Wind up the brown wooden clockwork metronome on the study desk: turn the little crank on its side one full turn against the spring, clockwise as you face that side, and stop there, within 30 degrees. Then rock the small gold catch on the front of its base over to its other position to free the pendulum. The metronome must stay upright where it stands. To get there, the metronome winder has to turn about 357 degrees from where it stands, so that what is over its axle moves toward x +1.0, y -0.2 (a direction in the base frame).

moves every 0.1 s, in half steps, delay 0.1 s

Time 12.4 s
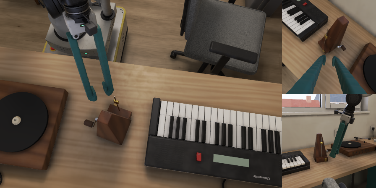C570 R463691318504593463409488460033e394537454

R533536497505528486500
R528530491505522486500
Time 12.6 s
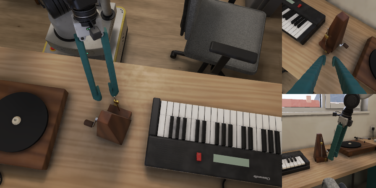C570 R466694318504593464405492468033e397537450

R519522488503514490500
R512514489502508496500
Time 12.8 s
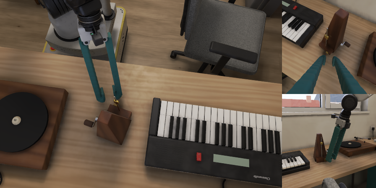C570 R470698317505594465402497478033e399537447

R505506494
hold
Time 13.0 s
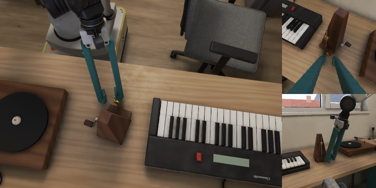C570 R471700316505594465402498481033e401537444

hold
hold
